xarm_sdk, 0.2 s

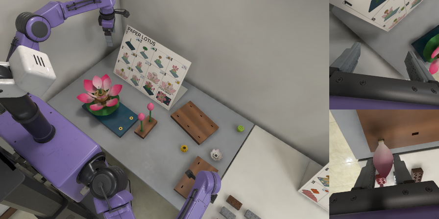R 283 -539 66, 0 -16 -99, 100 -1 0, 38. L 620 276 258, 0 0 -100, -80 -59 0, 94. Base. Camera -4 -458 1085, 46 26 -85, 59 -80 7
right.set_servo_cartesian([283.0, -538.5, 66.3, -179.8, 9.0, 89.6])
right.set_gripper_position(341)
left.set_servo_cartesian([619.5, 275.9, 258.2, 179.8, 0.2, -53.6])
left.set_gripper_position(850)
base.move(0.0, 0.0, 0.0)

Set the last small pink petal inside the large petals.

right.set_servo_cartesian([283.1, -538.6, 79.1, -179.8, 9.0, 89.6])
right.set_gripper_position(336)
base.move(-0.1, 0.0, 0.0)
